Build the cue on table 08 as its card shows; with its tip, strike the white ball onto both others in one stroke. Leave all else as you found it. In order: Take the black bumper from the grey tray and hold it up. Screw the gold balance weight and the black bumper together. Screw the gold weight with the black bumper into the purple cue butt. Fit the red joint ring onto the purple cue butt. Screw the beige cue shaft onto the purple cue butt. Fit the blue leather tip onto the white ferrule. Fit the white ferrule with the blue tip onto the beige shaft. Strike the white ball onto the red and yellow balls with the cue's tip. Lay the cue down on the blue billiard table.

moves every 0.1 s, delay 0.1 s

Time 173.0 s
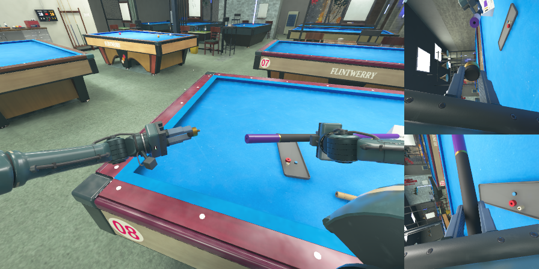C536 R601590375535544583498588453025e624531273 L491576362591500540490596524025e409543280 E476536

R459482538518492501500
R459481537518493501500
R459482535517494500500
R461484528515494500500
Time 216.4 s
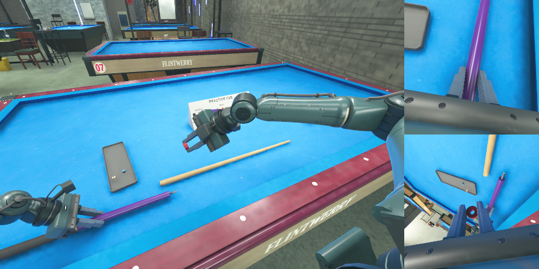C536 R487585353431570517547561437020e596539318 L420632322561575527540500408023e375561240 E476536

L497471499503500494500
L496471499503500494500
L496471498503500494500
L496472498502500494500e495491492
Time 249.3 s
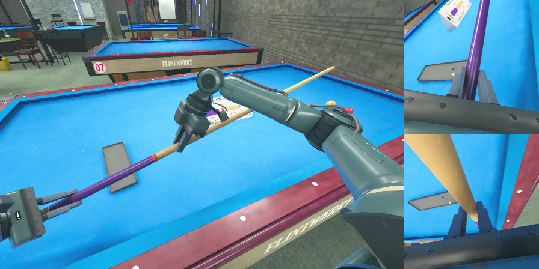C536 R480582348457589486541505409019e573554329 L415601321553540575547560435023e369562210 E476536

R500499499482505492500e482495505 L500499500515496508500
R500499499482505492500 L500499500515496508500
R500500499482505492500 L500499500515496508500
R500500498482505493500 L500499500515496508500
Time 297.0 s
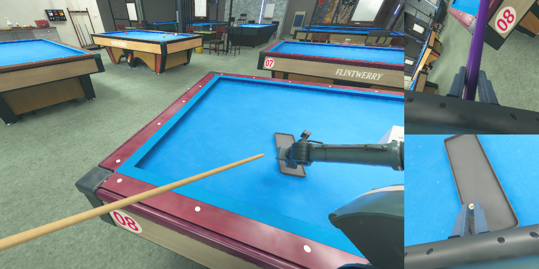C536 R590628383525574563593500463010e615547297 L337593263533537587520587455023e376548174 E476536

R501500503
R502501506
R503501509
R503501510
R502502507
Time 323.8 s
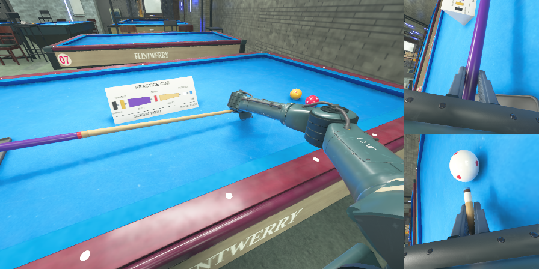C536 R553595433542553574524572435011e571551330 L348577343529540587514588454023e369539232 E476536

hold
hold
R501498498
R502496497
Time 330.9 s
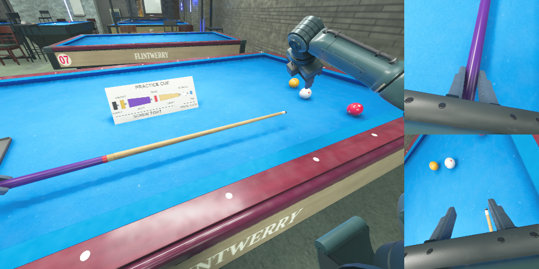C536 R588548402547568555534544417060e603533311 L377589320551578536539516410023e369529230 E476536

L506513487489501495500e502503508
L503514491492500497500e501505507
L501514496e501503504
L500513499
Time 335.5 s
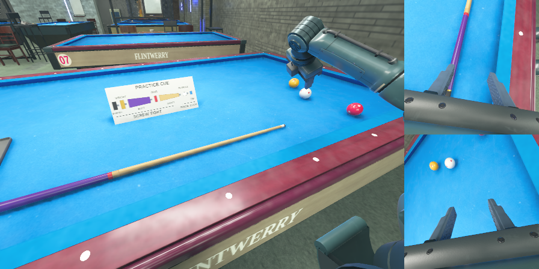C536 R588548402547568556534544417060e603533311 L379565302557578525540500408062e368522216 E476536

hold
hold
hold
hold
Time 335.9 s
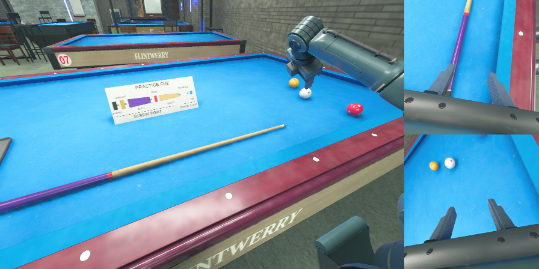C536 R588548402547568556534544417060e603533311 L379565302557578525540500408062e368522216 E476536

hold
hold
hold
hold
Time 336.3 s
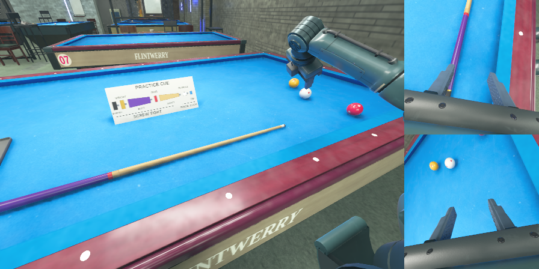C536 R588548402547568556534544417060e603533311 L379565302557578525540500408062e368522216 E476536

done
